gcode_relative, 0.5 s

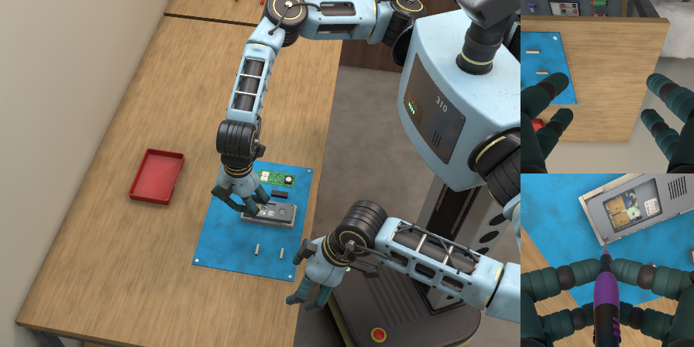R 517 -35 76, -1 2 -100, -62 78 2, 3, tips 19 -10 108, 19 9 108, -19 5 106, -19 -5 106. L 474 231 173, 31 -17 -94, 48 88 0, 65, tips 19 41 131, 19 -41 131, -19 -41 131, -19 41 131. Base. Camera 707 680 1135, -19 -59 -79, -95 31 0

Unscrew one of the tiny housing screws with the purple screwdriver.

T1 G91 G1 X-19.7 Y1.4 Z0.3 A0.0 B0.1 C62.7 S0.0
T2 G91 G1 X0.0 Y0.0 Z0.0 A0.0 B0.0 C0.0 S66.0
